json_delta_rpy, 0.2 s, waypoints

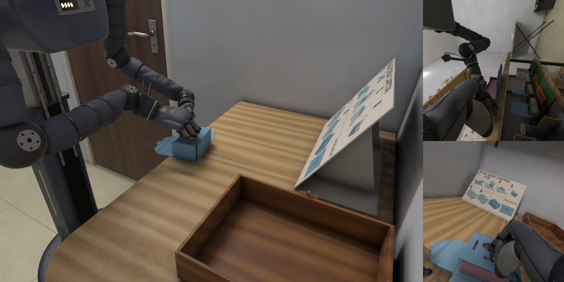R 388 89 56, 34 35 -87, 94 -3 35, 0, tips 21 44 80, 18 46 124, 7 44 74, -10 40 66, -22 39 60. L 327 202 -6, 72 -51 -47, 24 82 -52, 0, tips 21 -44 80, 17 -47 124, 6 -43 74, -10 -40 66, -22 -39 60. Base. Camera 698 -604 478, -30 81 -51, 94 34 0

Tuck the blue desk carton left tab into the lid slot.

{"right": {"position": {"x": -0.8, "y": -2.1, "z": -8.6}, "rotation": {"roll": 0.0, "pitch": 0.0, "yaw": 1.5}, "thumb": {"thumb_x": -0.1, "thumb_y": -0.3, "thumb_z": -0.4}, "index": {"index_x": -1.1, "index_y": 3.6, "index_z": 1.0}, "middle": {"middle_x": -0.7, "middle_y": -0.9, "middle_z": 0.2}, "ring": {"ring_x": -0.1, "ring_y": -0.4, "ring_z": 0.4}, "little": {"little_x": 0.0, "little_y": 0.0, "little_z": -0.1}}, "left": {"position": {"x": -0.1, "y": 0.0, "z": -0.1}, "rotation": {"roll": 0.0, "pitch": 0.0, "yaw": -1.3}, "thumb": {"thumb_x": 0.1, "thumb_y": -0.2, "thumb_z": 0.1}, "index": {"index_x": -0.6, "index_y": -1.1, "index_z": 0.7}, "middle": {"middle_x": 0.0, "middle_y": 0.0, "middle_z": -0.1}, "ring": {"ring_x": -0.1, "ring_y": -0.1, "ring_z": 0.4}}}
